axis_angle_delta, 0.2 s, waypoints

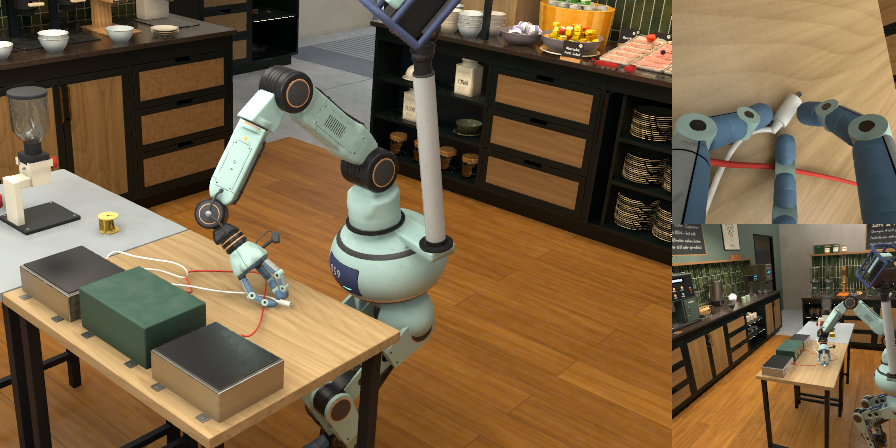R 358 220 819, -38 62 -68, 61 72 32, 23, tips 0 -19 146, 18 10 147, -16 10 146. Base. Camera 1229 1796 1796, -50 -77 -40, -85 53 4

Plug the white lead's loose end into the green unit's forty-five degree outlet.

position: -0.2 0.2 -0.5; rotation: -0.07 0.90 0.42 0.5; gripper: 0.0; thumb: 0.0 2.0 -0.5; index: 0.0 0.0 0.0; middle: 1.4 -1.0 -0.7
base: 0.0 0.0 0.0
